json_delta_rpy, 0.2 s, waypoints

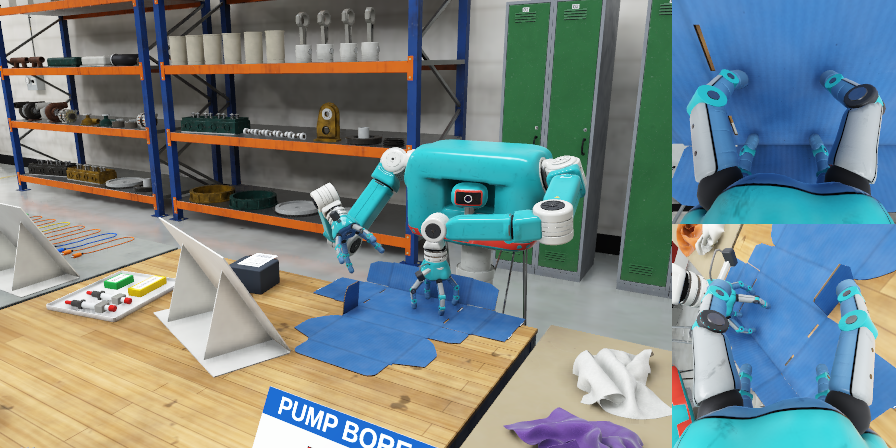R 486 -152 931, 24 73 -64, -18 -61 -77, 126, tips 0 -73 123, 72 0 123, 0 73 123, -72 0 123. L 442 52 815, 0 0 -100, 69 -73 0, 98, tips 0 55 123, 55 0 123, 0 -56 123, -56 0 123. Base. Camera 1825 674 1454, -80 -54 -26, -56 83 -2

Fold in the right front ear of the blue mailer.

{"right": {"position": {"x": -37.3, "y": -27.2, "z": -11.0}, "rotation": {"roll": 2.0, "pitch": -0.7, "yaw": -2.5}, "thumb": {"thumb_x": 0.0, "thumb_y": 0.9, "thumb_z": 0.8}, "middle": {"middle_x": 0.0, "middle_y": 0.5, "middle_z": 0.3}, "ring": {"ring_x": -0.1, "ring_y": 0.0, "ring_z": -0.1}}, "left": {"position": {"x": -1.5, "y": 0.4, "z": -8.7}, "rotation": {"roll": 0.1, "pitch": 0.5, "yaw": 0.0}, "thumb": {"thumb_x": 0.0, "thumb_y": -0.1, "thumb_z": 0.0}, "index": {"index_x": 0.1, "index_y": 0.0, "index_z": 0.7}, "middle": {"middle_x": 0.0, "middle_y": -0.7, "middle_z": -0.8}, "ring": {"ring_x": -5.5, "ring_y": 0.0, "ring_z": -0.3}}}
